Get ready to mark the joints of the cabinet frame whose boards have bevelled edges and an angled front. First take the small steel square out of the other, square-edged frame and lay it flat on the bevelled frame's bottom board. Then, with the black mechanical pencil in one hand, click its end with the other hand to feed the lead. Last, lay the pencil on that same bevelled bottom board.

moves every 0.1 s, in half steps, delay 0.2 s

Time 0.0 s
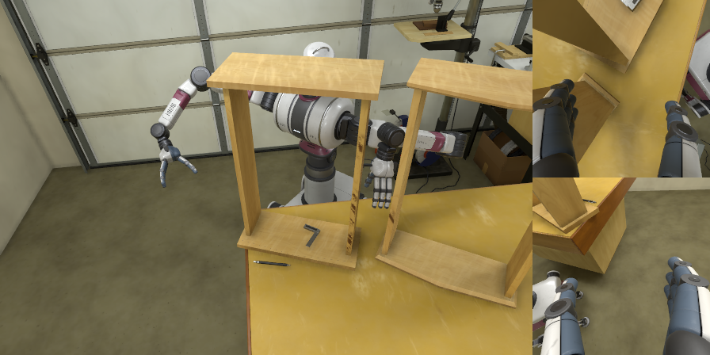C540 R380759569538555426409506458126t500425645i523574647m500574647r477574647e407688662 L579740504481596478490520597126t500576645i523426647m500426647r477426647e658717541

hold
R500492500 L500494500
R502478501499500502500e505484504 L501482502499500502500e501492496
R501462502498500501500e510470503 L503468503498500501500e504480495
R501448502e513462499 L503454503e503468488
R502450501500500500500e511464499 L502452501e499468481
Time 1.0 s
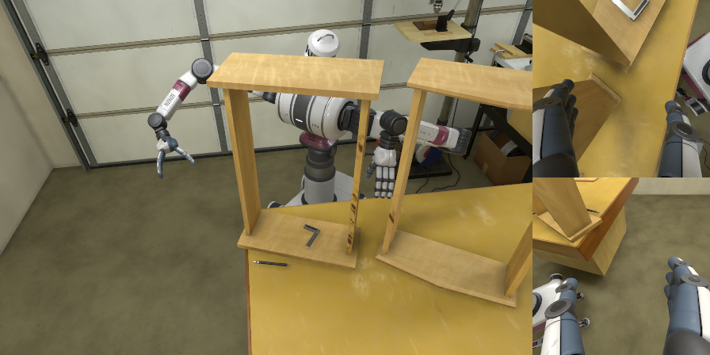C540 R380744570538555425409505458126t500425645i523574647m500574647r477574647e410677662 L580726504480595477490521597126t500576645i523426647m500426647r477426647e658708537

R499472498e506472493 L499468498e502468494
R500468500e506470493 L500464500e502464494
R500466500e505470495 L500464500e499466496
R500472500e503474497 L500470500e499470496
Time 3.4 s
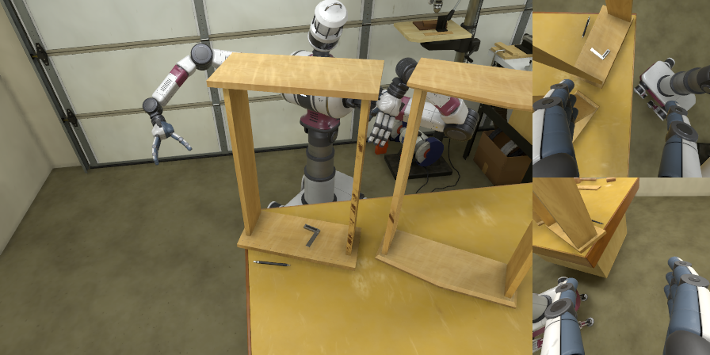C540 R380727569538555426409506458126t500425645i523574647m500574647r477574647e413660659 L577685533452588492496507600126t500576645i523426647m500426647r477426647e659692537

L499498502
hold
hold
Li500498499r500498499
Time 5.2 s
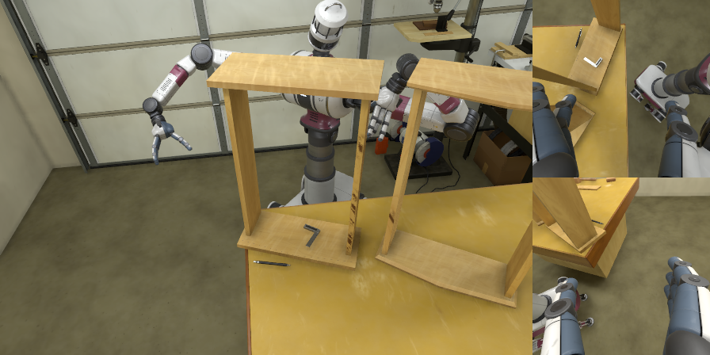C540 R380727569538555426409506458126t500425645i523574647m500574647r477574647e413660659 L570683536449586499511507599126t500576645i523398630m500426647r477398630e657689534

L414486528492550508500e457446445
L405490538490556508500
L398494547488560507500
L397502553488560507500e432414453
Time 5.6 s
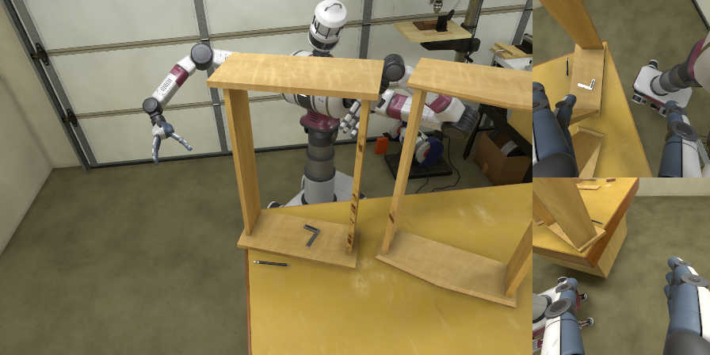C540 R380727569538555426409506458126t500425645i523574647m500574647r477574647e413660659 L554681542448585511541513590126t500576645i523398630m500426647r477398630e648677522

L399510558488560507500e430400469
L405518559486556507500e427394480
L410528558486552507500e420394489
L416538550486548505500e420394503
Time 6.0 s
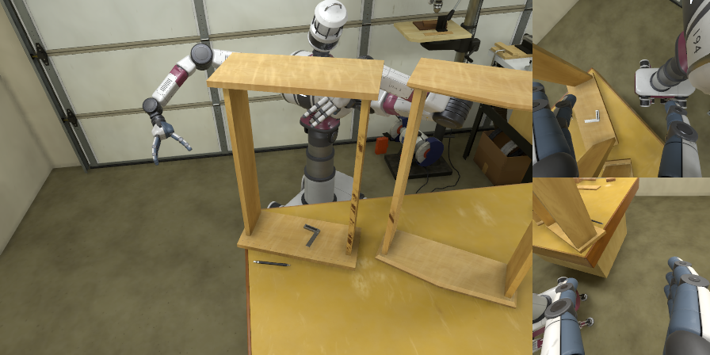C540 R380727569538555426409506458126t500425645i523574647m500574647r477574647e413660659 L533682554453585525574522563126t500576645i523398630m500426647r477398630e632657514

L425546538484542504500e423396516
L437552524482534505500e425402531
L447554513480528505500e431406541
L455554498478524504500e436416547
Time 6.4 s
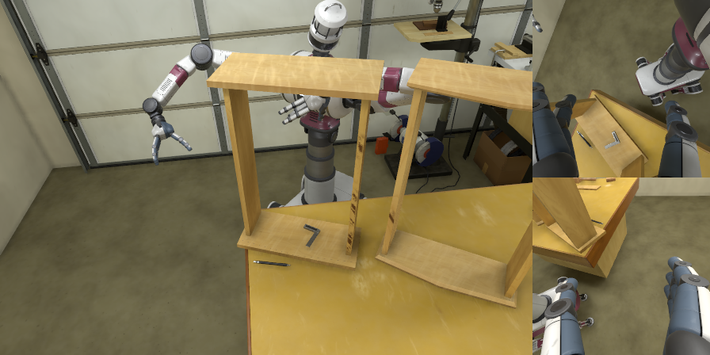C540 R380727569538555426409506458126t500425645i523574647m500574647r477574647e413660659 L517692562460587528589530534126t500576645i523398630m500426647r477398630e614634517

L462548486478520504500e443426551
L471542478478516504500e452438553
L480534474480510505500e462448550
L486526475482508505500e470460544
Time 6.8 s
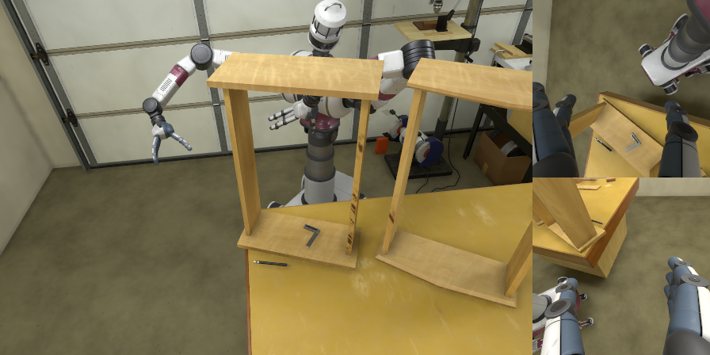C540 R380727569538555426409506458126t500425645i523574647m500574647r477574647e413660659 L509703559462590519592536514126t500576645i523398630m500426647r477398630e602619527

L489518478484506504500e476470535
L494512484489504501500e484482522
Le492492512
hold
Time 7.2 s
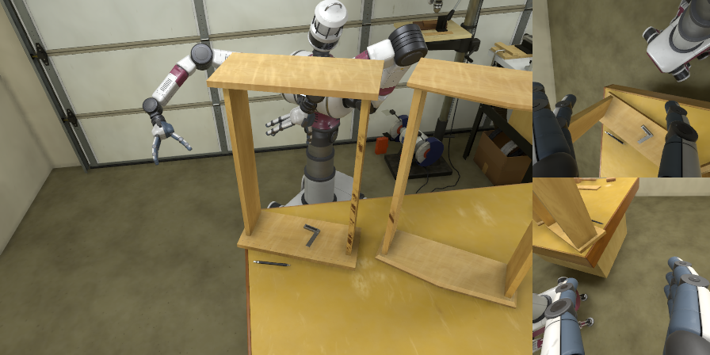C540 R380727569538555426409506458126t500425645i523574647m500574647r477574647e413660659 L507707555461591513592539507126t500576645i523398630m500426647r477398630e596613533

hold
L501502498500498500500t500499500m500501500
L500516484497494495500t500491500m500509500
L503532466496486491500t500488500m500512500
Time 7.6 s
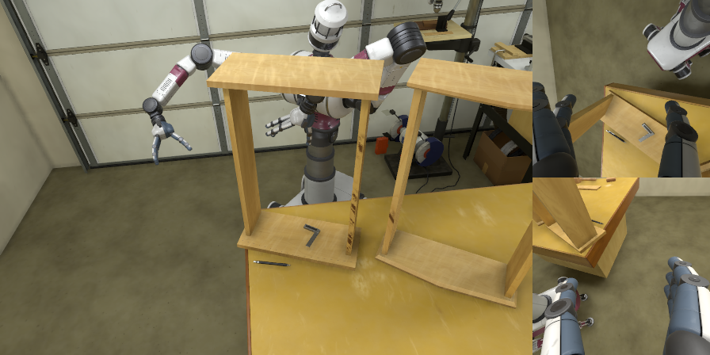C540 R380727569538555426409506458126t500425645i523574647m500574647r477574647e413660659 L507707555461591512592539507126t500575645i523398630m500426647r477398630e596612534

L506548448493478486500t500489500m500511500
L507560436492474483500t500491499m500511499
L510564432492470483500t500493500m500511500
L514566431493468486500t500494500m500511500
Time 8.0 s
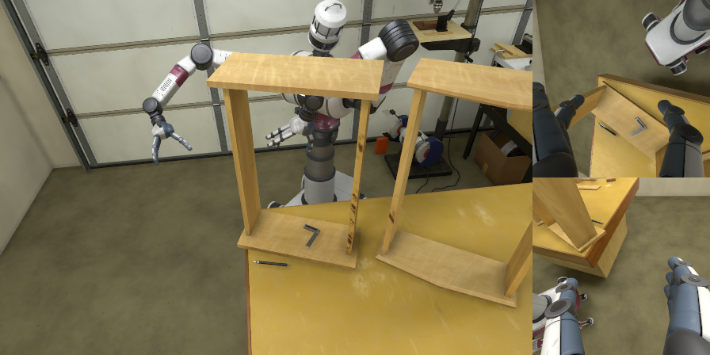C540 R380727569538555426409506458126t500425645i523574647m500574647r477574647e413660659 L508716545468595504593531518104t500562645i523398630m500441647r477398630e587610537

L517566430494468490500t500494499m500512499
L516568432494466490500t500493499m500512495
L511572435494466490500t500492499m500512490
L505576437492468492500t500492500m500513486
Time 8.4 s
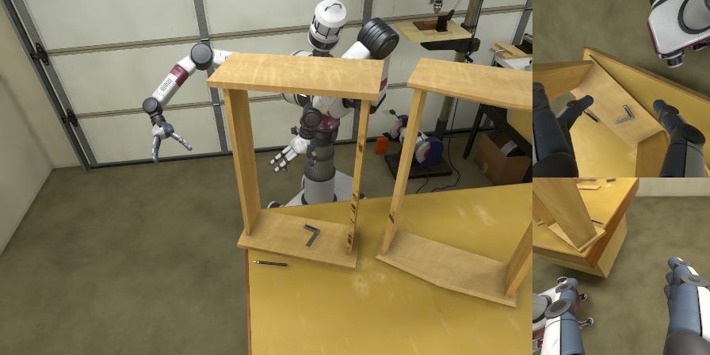C540 R380727569538555426409506458126t500425645i523574647m500574647r477574647e413660659 L511730530477597494589523539082t500555645i523398630m500456645r477398630e571610540

L498578439492468492500t500491498m500511489
L495578441491468489500t500491495m500511494
L500576440492468490500t500490492m500503498
L506572439494468490500t500490488m500504499
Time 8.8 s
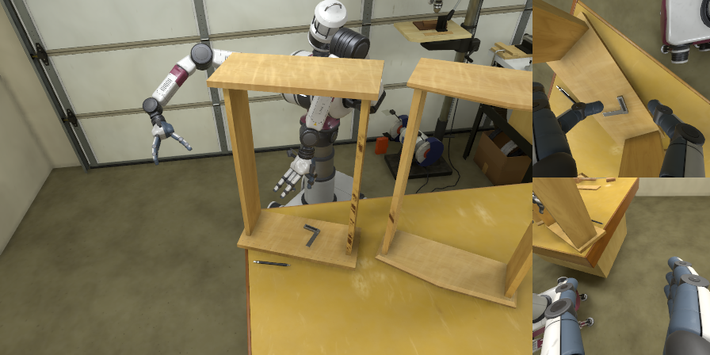C540 R380727569538555426409506458126t500425645i523574647m500574647r477574647e413660659 L512747517487598485579520558057t500545643i523398630m500471631r477398630e549617541

L521564439498468493500t500488488
L535556441502468494500t500490492
L541552447504468495500t500492496
L541552455505472495500t500500503m500504499
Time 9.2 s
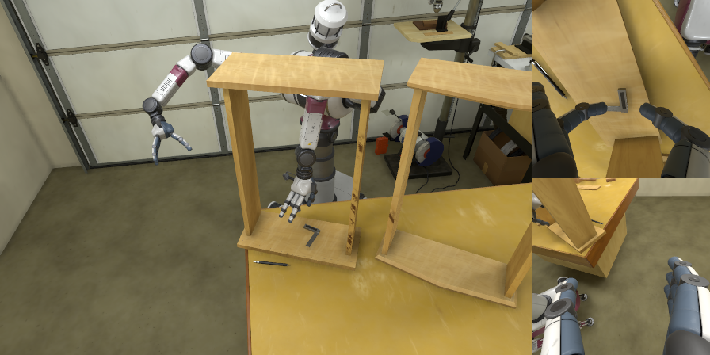C540 R380727569538555426409506458126t500425645i523574647m500574647r477574647e413660659 L516760504496598482565516575039t500531630i523398630m500474631r477398630e539629534

L529550469503482497500t500498502i500503502m500514494r500503502
L517542484501490498500t500498500i500500499m500500501r500500499
L507524496500496500500t500497498m500496502
R499500502
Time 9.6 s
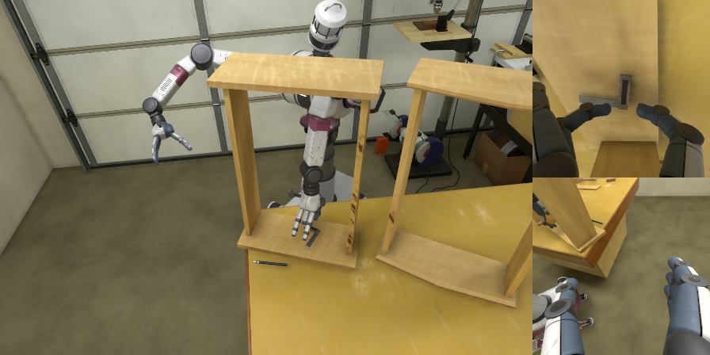C540 R380727569538555426409506458126t500425645i523574647m500574647r477574647e413660659 L522771497501599485553512584028t500528631i523400631m500482628r477400631e538638526

Li500499500r500499500
Li500500501m500499500r500500501
L498500499i500500501r500500501
L498502499
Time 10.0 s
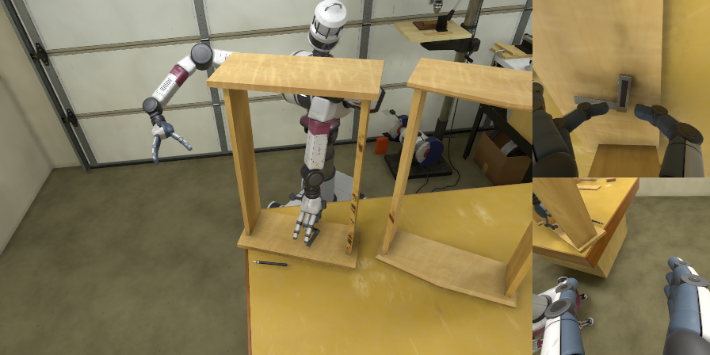C540 R380727569538555426409506458126t500425645i523574647m500574647r477574647e413660659 L523772497501599485553512584033t500526629i523397629m500476631r477397629e538639526

L499506498
L499508498i500499499r500499499
L499508498
L499508498
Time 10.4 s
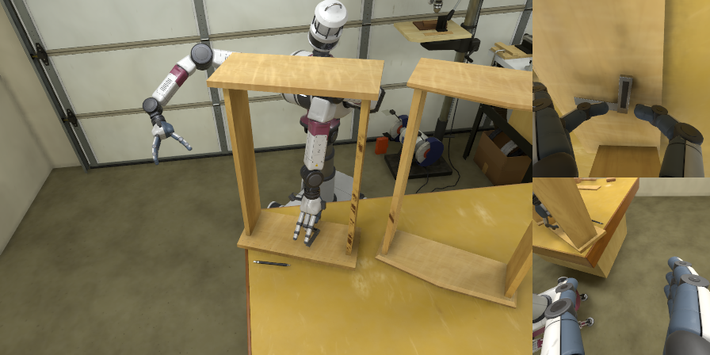C540 R380727569538555426409506458126t500425645i523574647m500574647r477574647e413660659 L522773496501599485553512584033t500526629i523399630m500476631r477399630e537640525

L499508498
L498508499500502500500
L498508499
L500508500
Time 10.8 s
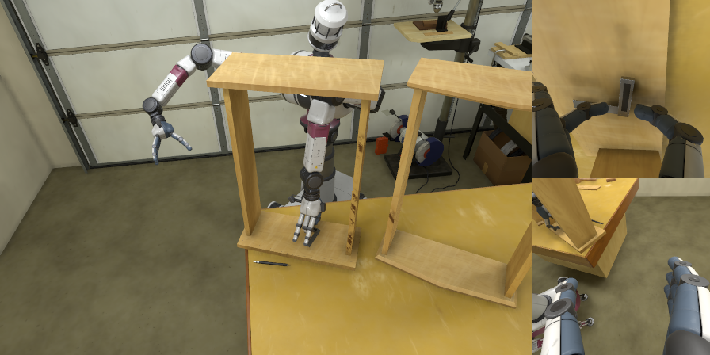C540 R380727569538555426409506458126t500425645i523574647m500574647r477574647e413660659 L522774496501599485554512584033t500526629i523399630m500476631r477399630e537641525

L500510500
L500510500
L500510500
L500508500
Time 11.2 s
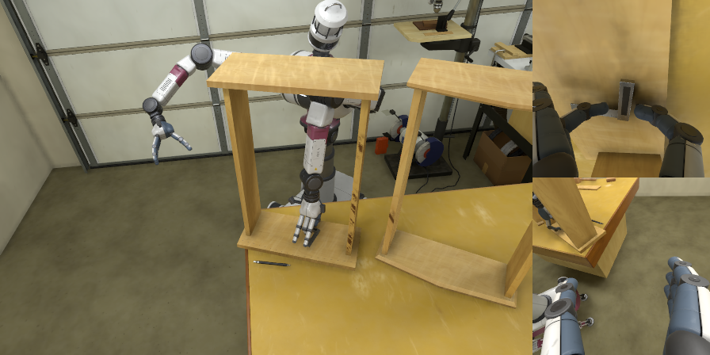C540 R380727569538555426409506458126t500425645i523574647m500574647r477574647e413660659 L522776496501599485554512583033t500526629i523399630m500476631r477399630e536643524

L500508500
L500510500
L500500500
hold
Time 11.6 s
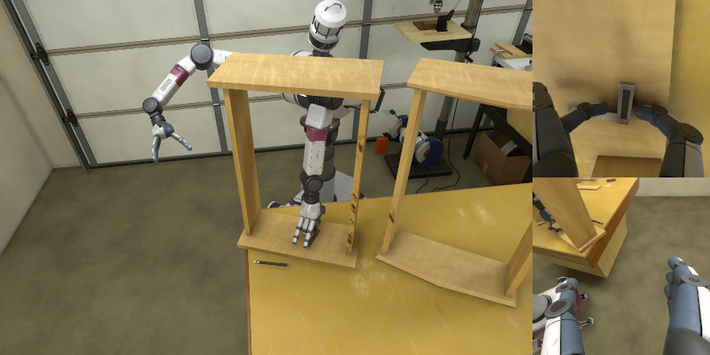C540 R380727570538555426409506458126t500425645i523574647m500574647r477574647e413660659 L522778496501599485554512583033t500526628i523399630m500476631r477399630e535644524

hold
hold
hold
hold
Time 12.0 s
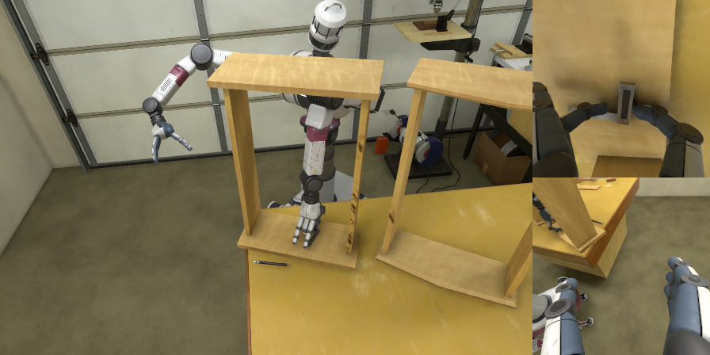C540 R380727569538555426409506458126t500425645i523574647m500574647r477574647e413660659 L522778496501599485554512583033t500526629i523399630m500476631r477399630e535644524

Lt500499500m500501500r500499499
Lt500495500m500505500
hold
Lm500505500
Lt500497500m500505500
Lm500505500
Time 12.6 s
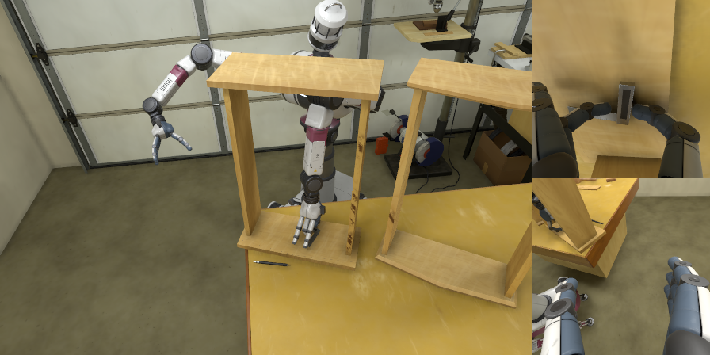C540 R380727569538555426409506458126t500425645i523574647m500574647r477574647e413660659 L522778496501599485554512583024t500522629i523399630m500481631r477399631e535644524

Lt500497500m500505500
Lt500496500m500505500
Lt500496500m500505500
Lt500501500m500502500
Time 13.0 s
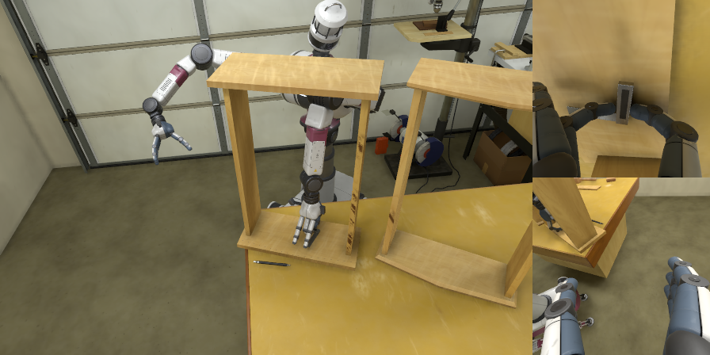C540 R380727569538555426409506458126t500425645i523574647m500574647r477574647e413660659 L522778496501599485554512583015t500519629i523399630m500486631r477399631e535644524

Lt500498498i500500499m500505497r500499499
Lt500495496i500503502m500509494r500502502
Lt500493496i500506505m500512493r500505504
L500496500i500506505m500510494r500507506
L500490500t500492497i500505503m500511495r500507506
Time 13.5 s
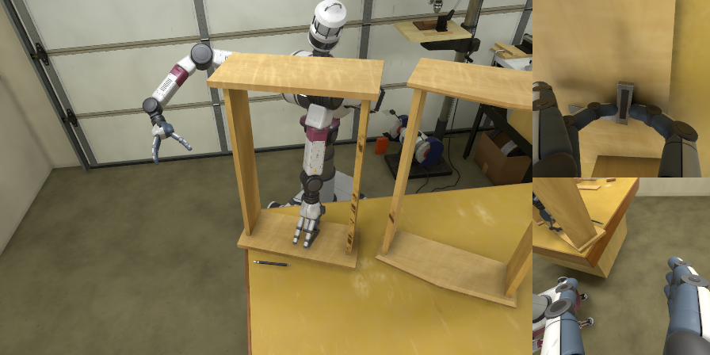C540 R380727569538555426409506458126t500425645i523574647m500574647r477574647e413660659 L522778496501599485554512583013t500519629i523406636m500488630r477403634e535644524

L500482500t500492496i500504502r500507505
L500474500t500491496i500503502m500512494
L500476500i500507504
L500486500
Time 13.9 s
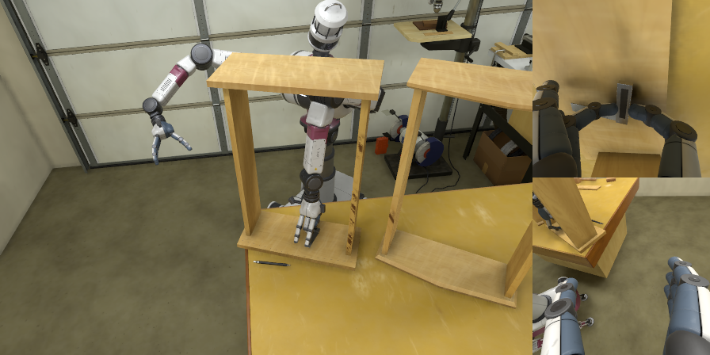C540 R380727569538555426409506458126t500425645i523574647m500574647r477574647e413660659 L522774496501599485554512583012t500518629i523410639m500488631r477412641e537641525

hold
Li500504502
hold
L501496502500498500500i500504502
L509476511504494501500
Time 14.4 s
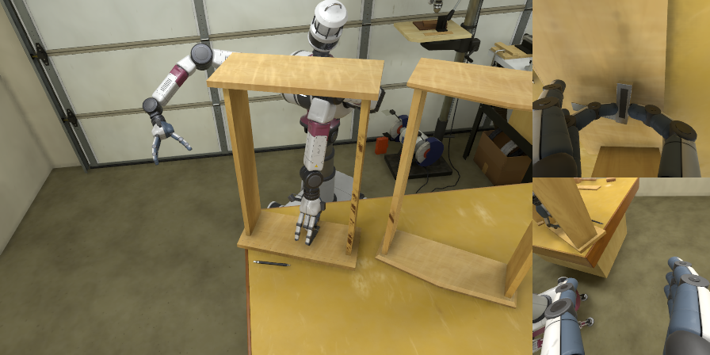C540 R380727569538555426409506458126t500425645i523574647m500574647r477574647e413660659 L522773496501599485554512583012t500518629i523417643m500488631r477414642e538640525

L515456527507488498500
L505452559509482490500
L492458589510480480500
L486466604511478476500
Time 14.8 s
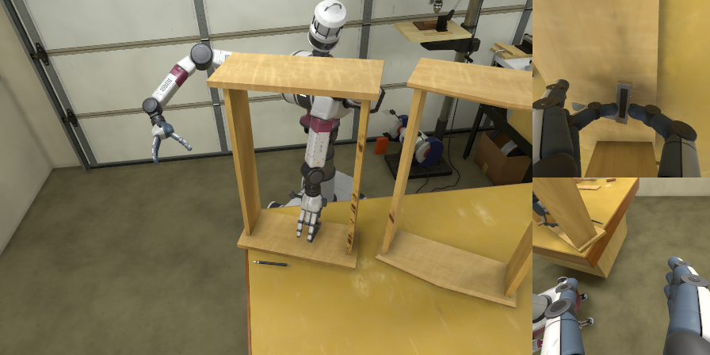C540 R380727569538555426409506458126t500425645i523574647m500574647r477574647e413660659 L524767500503599488549509587012t500518629i523420645m500488631r477414642e541633528

L495472602511478476500
L531480591513474483500
L565484574513470489500
L592490550513468497500
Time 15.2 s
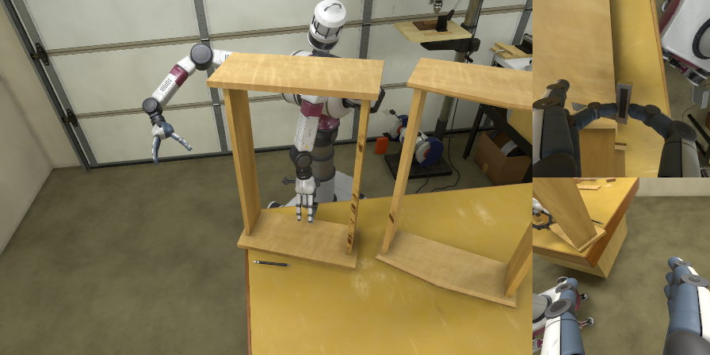C540 R380727569538555426409506458126t500425645i523574647m500574647r477574647e413660659 L525759523521598498532495595012t500518629i523420645m500488631r477414642e536628539

L607494527512468503500
L613498510511472507500
L615500502510474509500
L615502498508476508500
